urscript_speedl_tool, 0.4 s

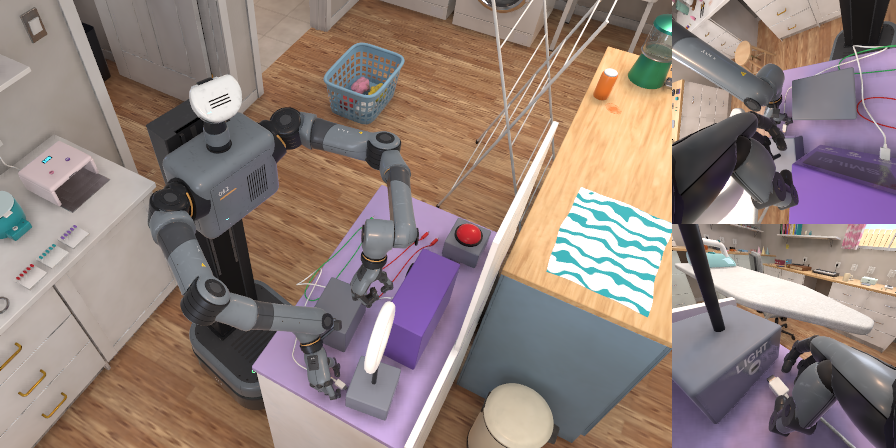R 13 1561 671, 48 87 -3, -12 3 -99, 20, tips 17 21 107, 26 72 109, 6 44 75, -13 40 67. L 119 1304 803, 53 84 -12, 82 -48 33, 16, tips 17 -24 107, 26 -68 109, 6 -44 75, -13 -40 67. Base. Camera 2421, 0 78 63, 100 -1 0

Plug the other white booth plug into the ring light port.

speedl(in_tool([0.006, 0.006, 0.000, -0.13, 0.02, 0.51]), a=5) # right
rq_move(200) # right
set_thumb([0.000, 0.000, 0.000]) # right
set_index([0.000, 0.000, 0.000]) # right
set_middle([0.000, 0.000, 0.000]) # right
set_ring([0.000, 0.000, 0.000]) # right
speedl(in_tool([0.000, 0.000, 0.000, 0.00, 0.00, 0.00]), a=5) # left
rq_move(213) # left
set_thumb([0.000, 0.000, 0.000]) # left
set_index([0.000, 0.000, 0.000]) # left
set_middle([0.000, 0.000, 0.000]) # left
set_ring([0.000, 0.000, 0.000]) # left
set_base([0.000, 0.000, 0.000])
